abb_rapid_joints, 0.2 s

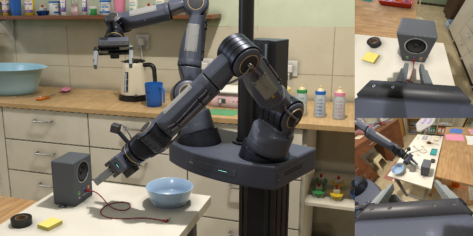R joints 37 -22 -11 108 37 86 79, 295 -331 1186, 57 58 -58, 71 -70 -1, 110. L joints -8 54 9 92 57 19 69, 561 -85 901, 29 -72 -63, -92 -38 1, 29. Torso joints 507. Camera 1403 1010 1404, -71 -67 -23, -68 73 -2
T_ROB_R: MoveAbsJ [37.4,-22.2,-11.1,108.3,36.8,85.7,79.4], vmax, fine, tool0;
T_ROB_R: g_MoveTo 110.0;
T_ROB_L: MoveAbsJ [-7.9,54.2,9.5,91.8,56.5,18.6,69.3], vmax, fine, tool0;
T_ROB_L: g_MoveTo 28.9;
Set_torso [507.0];

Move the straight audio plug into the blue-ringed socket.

T_ROB_L: MoveAbsJ [-10.0,47.0,5.5,95.1,54.3,22.9,74.1], vmax, fine, tool0;
T_ROB_L: g_MoveTo 59.6;
